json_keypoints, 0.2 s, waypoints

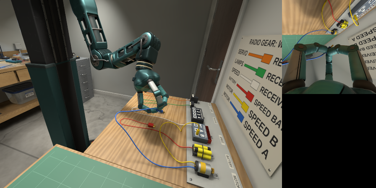R 478 -274 130, 51 -56 -65, 78 0 62, 3, tips 0 -13 136, 3 2 131, -11 7 136. Base. Camera 458 -636 353, -12 90 -42, 99 15 5
{"arm": {"points": [416.2, -207.0, 208.0, 468.8, -274.0, 122.7, 487.0, -274.1, 137.1], "thumb": [0.0, -13.1, 136.3], "index": [2.9, 1.7, 130.8], "middle": [-11.5, 6.6, 136.3]}, "base": [0.0, 0.0, 0.000]}

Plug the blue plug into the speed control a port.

{"arm": {"points": [452.6, -185.2, 215.2, 495.0, -259.0, 130.0, 513.1, -253.7, 136.8], "thumb": [0.0, -4.2, 130.2], "index": [0.2, 0.4, 128.5], "middle": [0.5, -0.4, 127.3]}, "base": [0.1, 0.0, 0.000]}
